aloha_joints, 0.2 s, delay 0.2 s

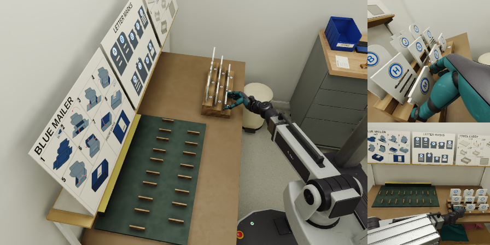R joints 88 79 42 69 -28 -3, 202 -681 71, 85 -31 -43, -34 -94 0, 93, tips 15 -8 122, 21 103 119, 4 103 123, -13 104 119, -30 104 97. Torso joints 546. Base. Camera 676 371 1139, -14 -65 -75, -98 18 3
[1.539, 1.374, 0.042, 1.199, -0.495, -0.049, 1.00, 0.015, -0.008, 0.122, 0.021, 0.103, 0.119, 0.004, 0.103, 0.123, -0.013, 0.104, 0.119, -0.030, 0.104, 0.097, 0.546, 0.000, 0.000, 0.000]

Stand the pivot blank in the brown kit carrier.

[1.633, 1.455, 0.017, 1.124, -0.615, 0.023, 1.00, 0.015, -0.008, 0.122, 0.021, 0.103, 0.120, 0.004, 0.104, 0.123, -0.013, 0.104, 0.119, -0.029, 0.101, 0.099, 0.546, 0.000, 0.000, 0.000]
